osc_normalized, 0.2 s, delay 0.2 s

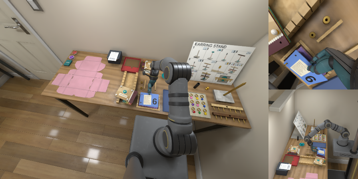R 373 113 38, -96 0 -30, 30 0 -96, 2, tips 13 32 105, 17 46 105, 3 46 105. Base. Head 9 60. Camera 6 170 709, 50 8 -86, 16 -99 0

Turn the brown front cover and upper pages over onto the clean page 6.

[0.011, -0.004, -0.012, 0.001, -0.187, -0.001, 0.32, 0.000, -0.024, 0.000, 0.000, 0.023, 0.000, 0.000, 0.030, 0.000, 0.000, 0.000, 0.000, 0.000, 0.000]
